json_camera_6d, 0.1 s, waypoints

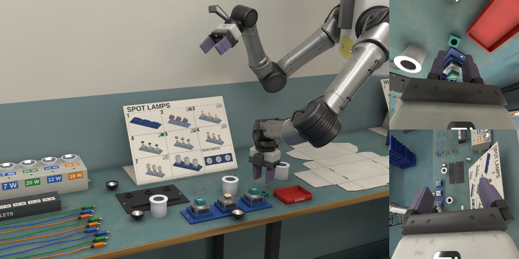R 63 -286 1685, -67 70 -23, -49 -18 85, 94. L 238 164 1654, -2 95 31, 75 22 -62, 39. Base. Camera 746, 1 -95 -31
{"right": {"position": [0.063, -0.286, 1.685], "rotation": [-0.556, -0.689, -0.465, -0.488, -0.183, 0.854], "gripper": 0.094}, "left": {"position": [0.238, 0.164, 1.654], "rotation": [0.661, -0.224, 0.716, 0.751, 0.217, -0.624], "gripper": 0.039}, "base": [0.000, 0.000, 0.000]}

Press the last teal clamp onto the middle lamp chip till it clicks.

{"right": {"position": [0.063, -0.286, 1.685], "rotation": [-0.556, -0.689, -0.466, -0.488, -0.183, 0.853], "gripper": 0.094}, "left": {"position": [0.244, 0.191, 1.676], "rotation": [0.720, -0.206, 0.663, 0.694, 0.235, -0.681], "gripper": 0.039}, "base": [0.000, 0.000, 0.000]}
